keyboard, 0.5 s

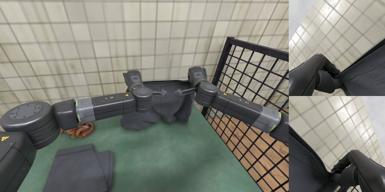R 251 305 614, 21 60 77, -9 -77 63, 0, tips 17 39 125, 22 52 126, 6 48 125, -12 47 122, -28 49 109. L -59 304 566, -29 63 72, 9 77 -63, 0, tips 14 -37 124, 22 -49 125, 4 -48 126, -12 -47 122, -28 -88 110. Base. Head -9 34. Camera 1504, 0 57 82, 100 0 0

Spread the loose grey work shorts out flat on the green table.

R> d5 f31 s37 k2 L> d5 f30 s37 k2
